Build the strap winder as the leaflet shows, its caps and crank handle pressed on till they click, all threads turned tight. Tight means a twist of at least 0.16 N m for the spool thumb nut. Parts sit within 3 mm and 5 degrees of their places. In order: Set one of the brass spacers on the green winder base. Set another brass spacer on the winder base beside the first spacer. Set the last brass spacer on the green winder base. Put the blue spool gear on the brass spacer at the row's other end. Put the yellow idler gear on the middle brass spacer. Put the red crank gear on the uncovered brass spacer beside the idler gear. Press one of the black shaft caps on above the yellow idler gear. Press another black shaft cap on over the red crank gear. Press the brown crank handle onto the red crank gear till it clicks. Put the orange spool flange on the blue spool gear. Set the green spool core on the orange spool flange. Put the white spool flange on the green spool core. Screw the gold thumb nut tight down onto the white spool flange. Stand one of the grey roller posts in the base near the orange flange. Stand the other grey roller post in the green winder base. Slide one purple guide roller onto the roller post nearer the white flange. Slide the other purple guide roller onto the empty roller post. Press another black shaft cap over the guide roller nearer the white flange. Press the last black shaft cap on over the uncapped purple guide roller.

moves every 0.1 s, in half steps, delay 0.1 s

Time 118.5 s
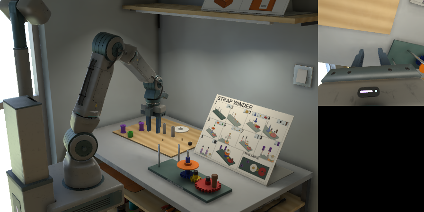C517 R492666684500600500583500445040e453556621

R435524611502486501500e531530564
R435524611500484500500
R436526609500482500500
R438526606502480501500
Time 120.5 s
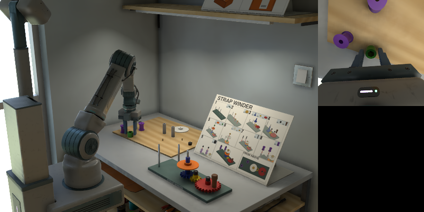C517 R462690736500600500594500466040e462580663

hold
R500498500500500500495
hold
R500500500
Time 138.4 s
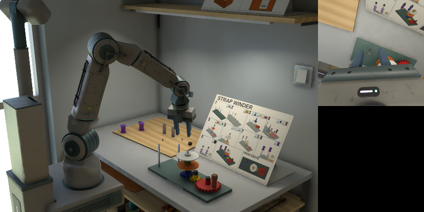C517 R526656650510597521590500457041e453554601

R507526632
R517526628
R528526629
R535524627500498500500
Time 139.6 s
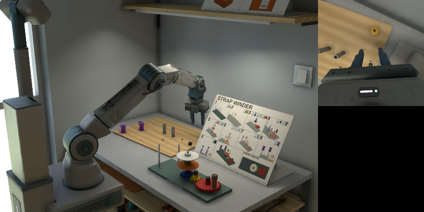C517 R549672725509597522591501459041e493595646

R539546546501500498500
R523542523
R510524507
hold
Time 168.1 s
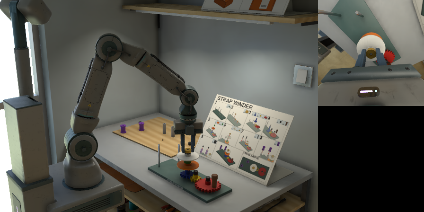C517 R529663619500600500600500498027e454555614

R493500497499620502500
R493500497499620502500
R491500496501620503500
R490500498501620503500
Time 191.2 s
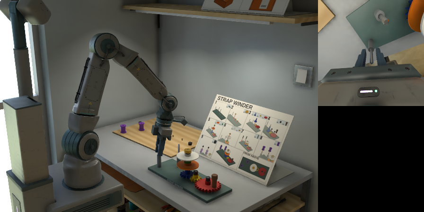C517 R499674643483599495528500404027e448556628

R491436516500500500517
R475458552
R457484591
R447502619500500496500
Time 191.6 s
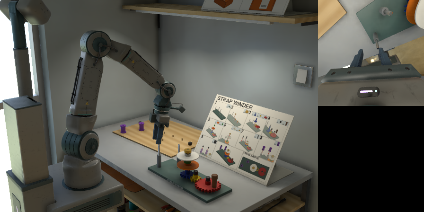C517 R496663650484599496527500404044e441553622

R444510626501500492500
R441512627504500491500
R442514630503500493500
R442516630502500495500
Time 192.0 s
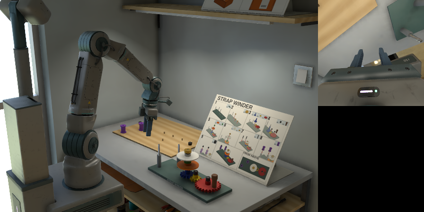C517 R484665677489599496527499404044e439554629

R442516630502500495500
R443516628504500495500e483526571
R441516627504500495500
R443516628502500495500
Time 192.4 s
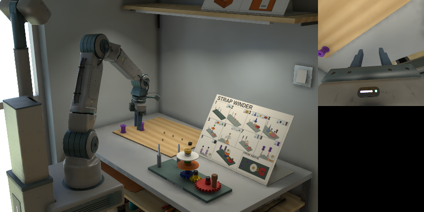C517 R474668701492600497527499404044e437559643

R443514628503500493500
R445516624504500491500
R446518621504500491500
R450520611
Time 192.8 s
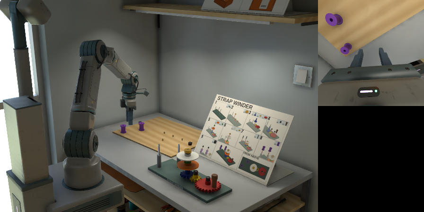C517 R460671731498600499527499404044e432568659

R457520597
R468522571503500499500
R479524547
R490516522
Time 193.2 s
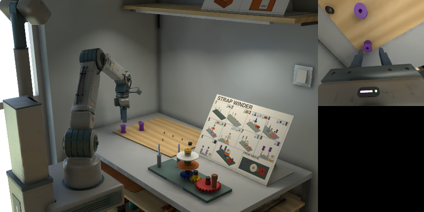C517 R452676750500600500527500404044e429579672

hold
R502498501
hold
hold
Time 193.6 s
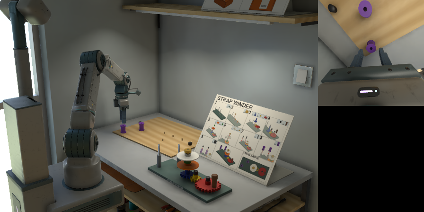C517 R452677751500600500527500404044e428581675

R501518498
R501536498
R502550501
R502554501
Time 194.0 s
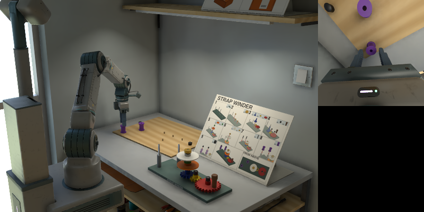C517 R452682751500600500527500404044e429582676

R503550499
R503542499
R502524501
hold
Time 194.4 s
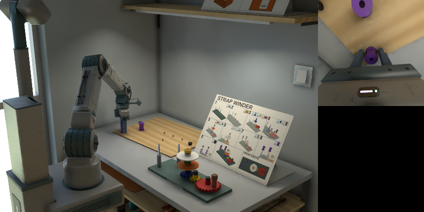C517 R452692751500600500527500404044e429586679

hold
R501498498500500500495
hold
R500500500500500500495
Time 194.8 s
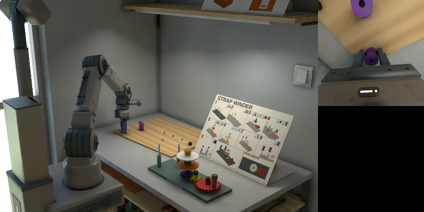C517 R452692751500600500527500404039e430587680

hold
R500500500500500500495
hold
R500498500500500500495
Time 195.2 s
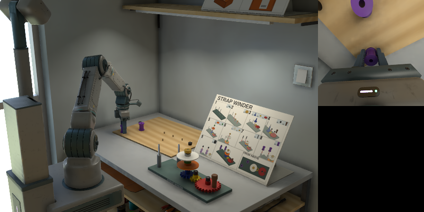C517 R452693752500600500527500404031e430587680

hold
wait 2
R508484488
R517468472
R536460444
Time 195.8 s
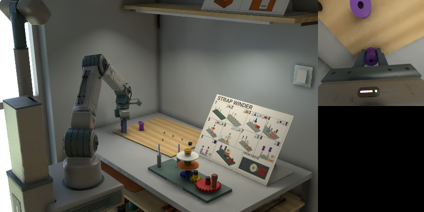C517 R453690750500600500527500404031e430586679

R555462417
R568464397
R573466390
R574470388
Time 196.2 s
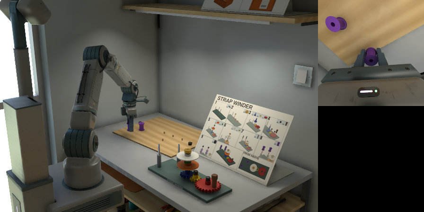C517 R465683732500600501527501404031e434575668

R574472388
R575470387
R573470386
R574472388e514468438
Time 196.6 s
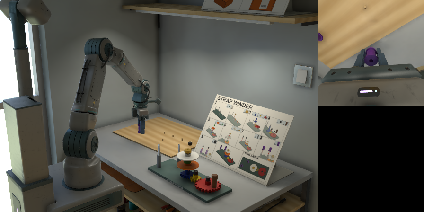C517 R480676708500600501527501404031e439564653

R574472388e513474442
R574472388
R574472388
R574472388
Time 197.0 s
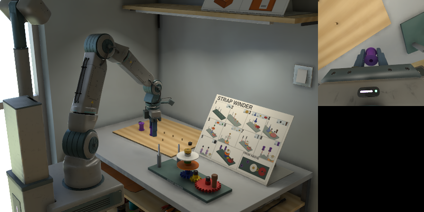C517 R495670684500600501527500404031e442558639

R574472388
R573474390
R571478394
R565482404
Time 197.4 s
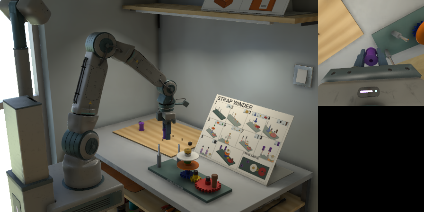C517 R508665664500600500527500404031e445555629

R555488415
R542498435
R528506456
R516506479
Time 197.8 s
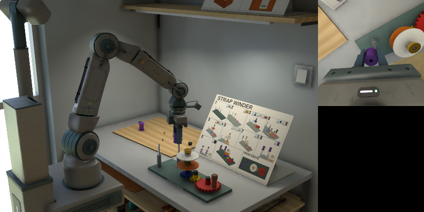C517 R520663645500600500527500404031e449555624

R505502494
R500500500
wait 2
R500498500
R498498499
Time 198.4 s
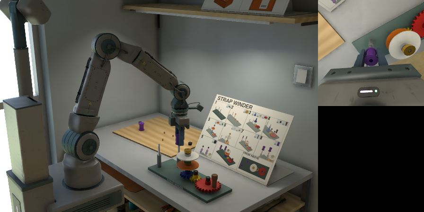C517 R522664643500600500527500404031e450556625

R498506499
R498520499
R499540502
R500554500
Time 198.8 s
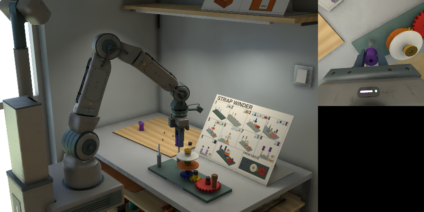C517 R521666643500600500527500404031e451556625

R500554500
R500544500
R500526500
hold
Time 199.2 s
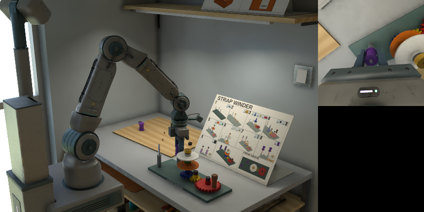C517 R521677643500600500527500404031e456559629

hold
hold
R500500500500500500510
hold
hold
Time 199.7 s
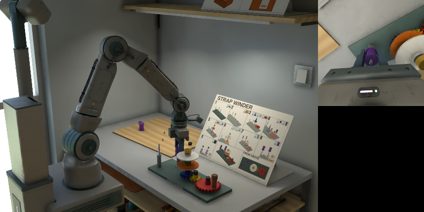C517 R521677643500600500527500404041e457559629

hold
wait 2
R500480500
R500458500
R500442500
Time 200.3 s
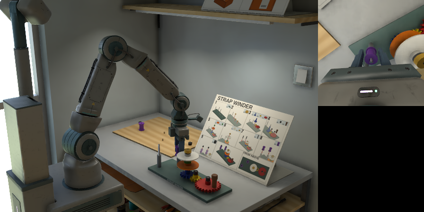C517 R521674643500600500527500404041e456559629

R499436502
R494428513
R487426529500500500503
R473442565
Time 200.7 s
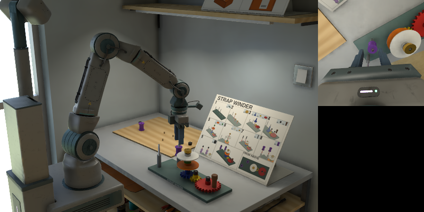C517 R521660645500600500527500404041e449555624

R461464598500498500500
R453488619500494500500
R450506622499492502500
R450520622499492502500e499514556
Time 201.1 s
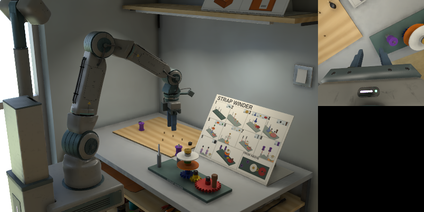C517 R513654665501600500530500405044e444554625

R451524620500494500500
R451526620501494498500
R453526621502494501500
R453526621502494501500
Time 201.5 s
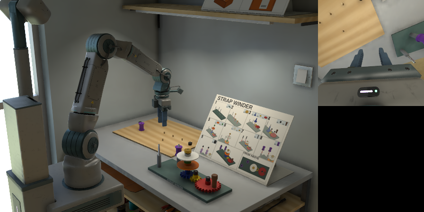C517 R503659691501600499534499406044e444558637

R453526621
R451526620500496500500
R452526619500494500500
R452526619502494501500
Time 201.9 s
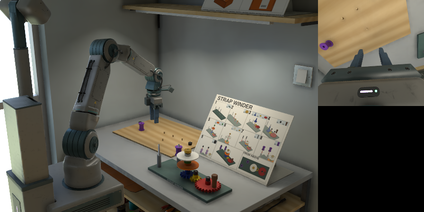C517 R494664713500600499537499407044e445565652

R452526619503494499500
R453526615502492501500
R455528611500492500500
R462528599
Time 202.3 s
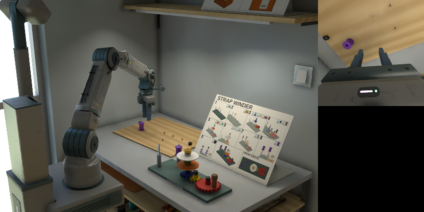C517 R483670741500600499542500409044e444577668

R465528587
R473528565502498501500
R484526541
R494514519
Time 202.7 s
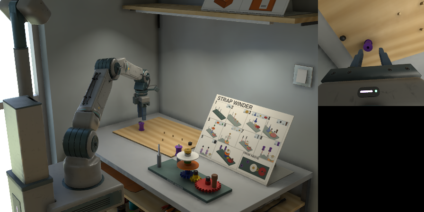C517 R476676758500600499544499410044e443590680

R498504505
hold
hold
R502518501
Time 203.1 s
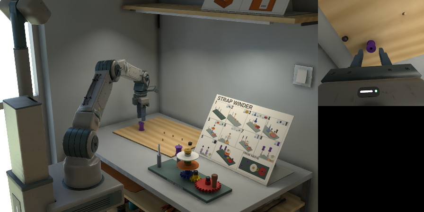C517 R476677760500600500544500410044e443593682

R502538501
R501552498
R501552498
R501550498
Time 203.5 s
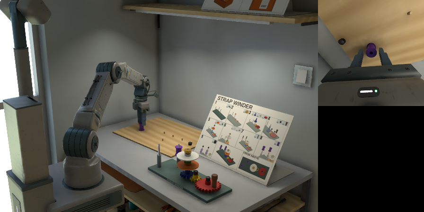C517 R476685760500600500544500410044e444595683

R500544500
R500524500
R501508498
hold
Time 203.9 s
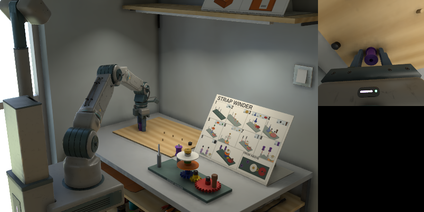C517 R476693760500600500544500410044e444599685

R501500498500500500495
hold
R500500500500500500495
hold
